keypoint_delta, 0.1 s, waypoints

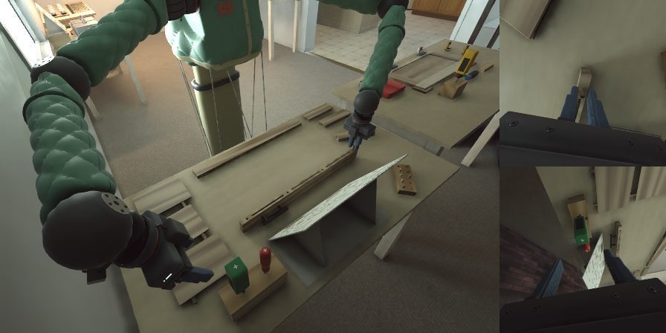R -129 428 212, 35 90 26, -57 -1 82, 70. L 398 703 828, 0 100 0, 59 1 -81, 17. Base. Camera 782, -5 69 72, 100 7 0

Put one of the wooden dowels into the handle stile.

R500500500500500500500500500 L500486500500500500500500500 B500500500
